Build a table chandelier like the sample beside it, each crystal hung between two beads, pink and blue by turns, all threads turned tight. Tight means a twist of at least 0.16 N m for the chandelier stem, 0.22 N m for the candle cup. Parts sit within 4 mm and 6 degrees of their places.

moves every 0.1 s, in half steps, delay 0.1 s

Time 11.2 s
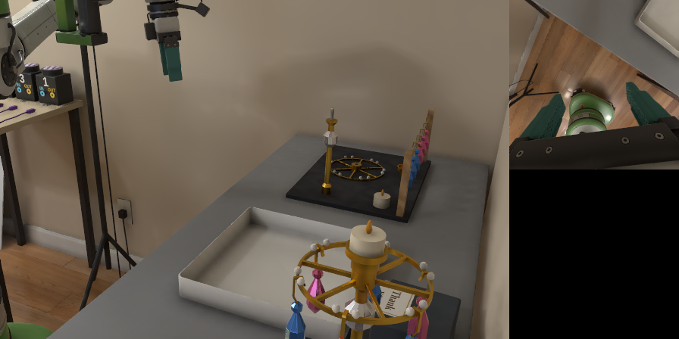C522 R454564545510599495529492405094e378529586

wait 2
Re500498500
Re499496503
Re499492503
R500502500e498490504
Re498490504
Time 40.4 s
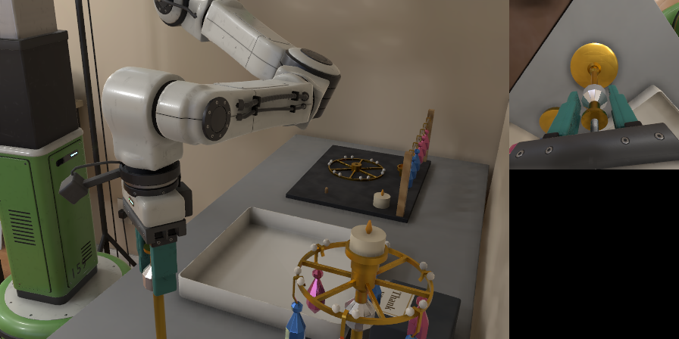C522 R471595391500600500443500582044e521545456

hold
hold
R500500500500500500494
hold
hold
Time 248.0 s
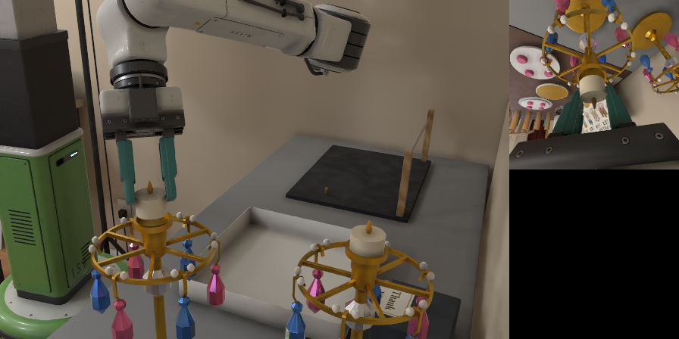C522 R471566388514584448597500525036e533529462

R501516502
R500512500
R500508500
hold
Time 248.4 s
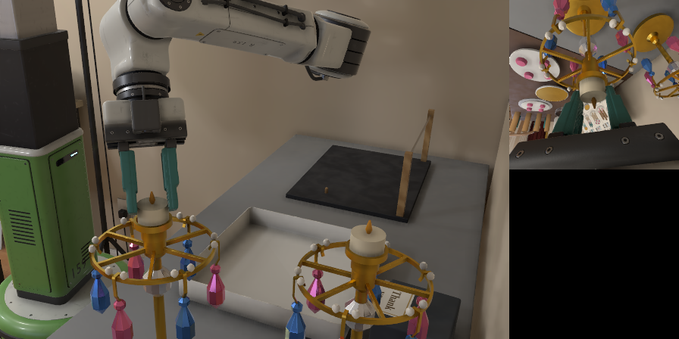C522 R472569388513584448597500525036e533531463

hold
hold
R500502500500500500520
hold
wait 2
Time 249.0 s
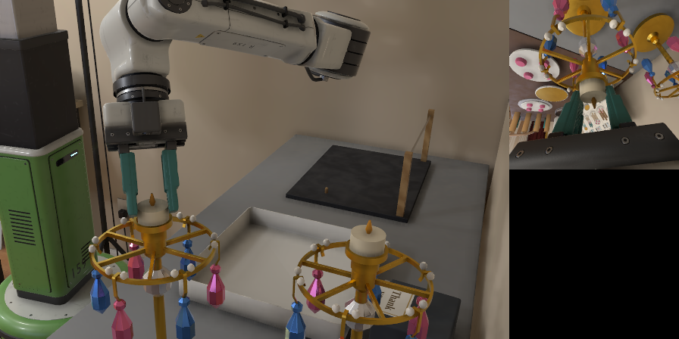C522 R472570388514584448597500525036e533531463

hold
R500498500
hold
hold
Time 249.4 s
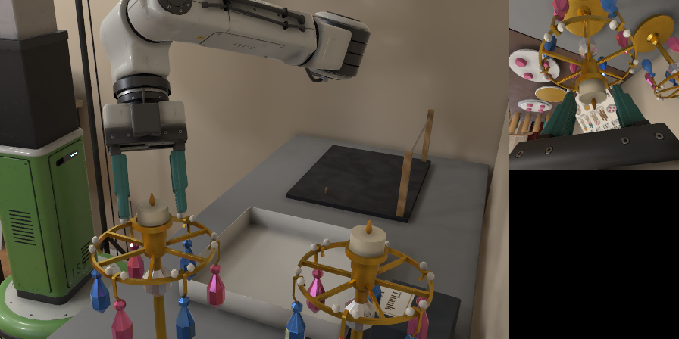C522 R472570388514584448597500525056e533531463

R499494503
R497470511e504478500
R494446522500500500538e503464498
R490436538e504460500
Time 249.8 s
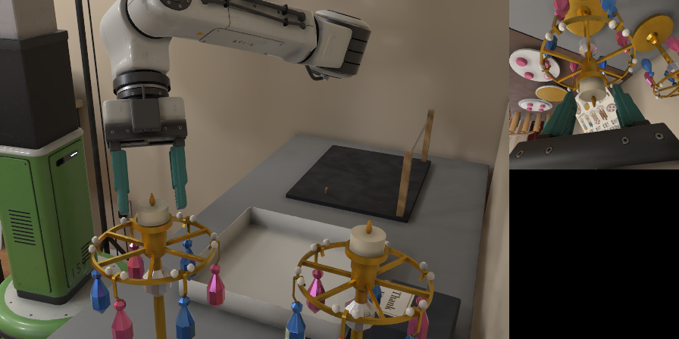C522 R472567389514584448597500525056e534530463

R485440557e510466506
R482450576e506470506
R476458586e510454506
R475462591e508422509
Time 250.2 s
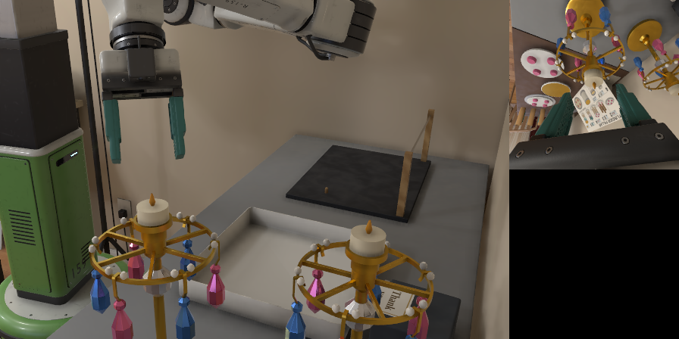C522 R469555401513584447597500525070e535522464

R477466588e508410514
R487480556e503444510
hold
hold
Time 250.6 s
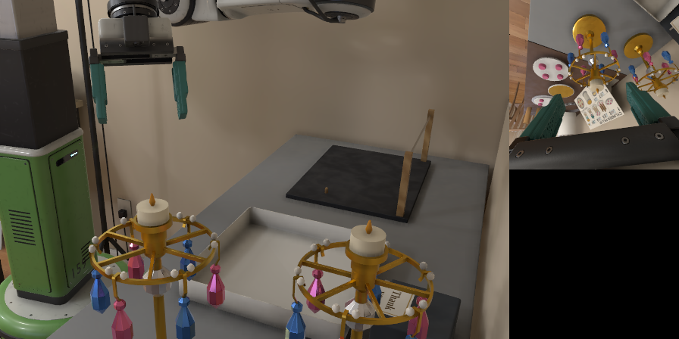C522 R464549417514584447597500525094e537508466

hold
hold
hold
hold
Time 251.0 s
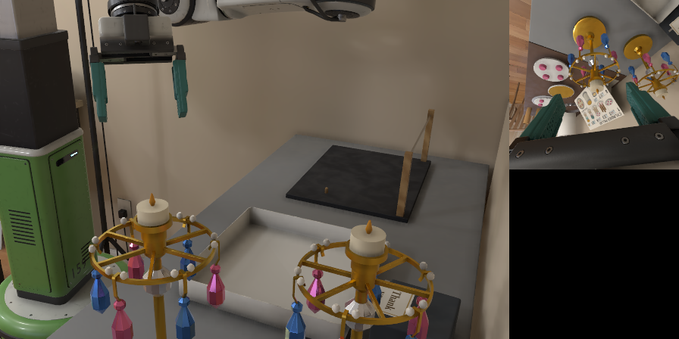C522 R464549417514584448597500525094e537508466

hold
hold
hold
hold
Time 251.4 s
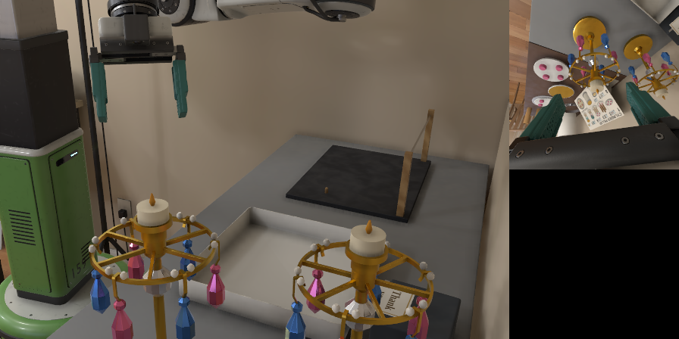C522 R464549417513584448597500525094e537508466

hold
hold
hold
hold
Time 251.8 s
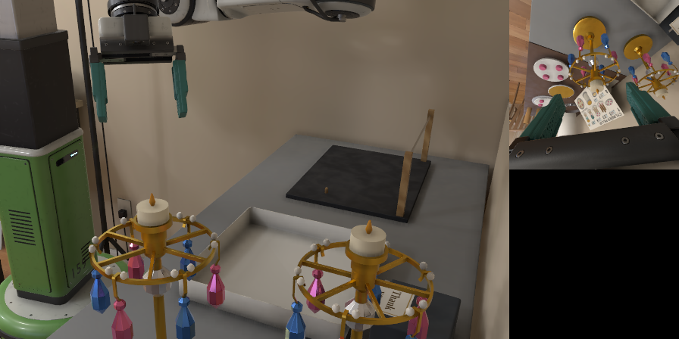C522 R464549417513584448597500525094e537508466

done
